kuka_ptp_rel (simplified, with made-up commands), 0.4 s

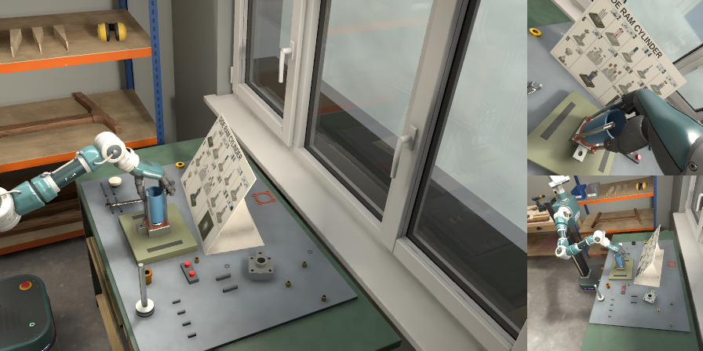R joints 22 61 -6 98 56 -71 6, 556 -417 961, 4 -5 -100, 100 5 3, 48, tips 11 18 126, 22 81 126, 3 81 128, -13 97 122, -27 96 107. Torso joints 704. Base. Camera 236 -1711 1920, 39 73 -56, 90 -44 6

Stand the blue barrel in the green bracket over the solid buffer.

PTP_REL {A1 -1.18, A2 -0.30, A3 0.10, A4 -0.28, A5 -0.41, A6 1.18, A7 -0.22}
GRIP(32.9)
